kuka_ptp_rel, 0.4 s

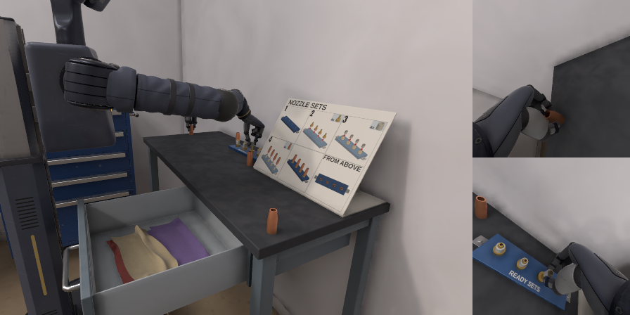R joints 80 9 -84 64 47 -71 63, 694 -2 859, 0 0 -100, 100 -4 0, 3, tips 15 34 124, 16 60 126, 7 45 62, -10 43 56, -22 42 51. L joints 100 64 -119 78 68 -43 54, 624 504 836, 1 0 -100, -91 -41 -1, 10, tips 15 -28 124, 15 -63 125, 7 -43 74, -10 -41 66, -21 -40 59. Torso joints 613. Base. Camera 4 -938 1147, 52 80 -30, 84 -54 3

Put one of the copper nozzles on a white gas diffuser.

R: PTP_REL {A1 -0.84, A2 -0.17, A3 -0.24, A4 -0.51, A5 -0.65, A6 0.80, A7 0.18}
R: GRIP(0.0)
L: GRIP(0.0)
L: SET_thumb({thumb_x 1.6, thumb_y -7.8, thumb_z -2.2})
L: SET_index({index_x 1.2, index_y 7.5, index_z -2.2})
L: SET_middle({middle_x 0.1, middle_y -0.2, middle_z -4.3})
L: SET_ring({ring_x 0.0, ring_y 0.0, ring_z -4.4})
L: SET_little({little_x 0.6, little_y -1.1, little_z -4.2})
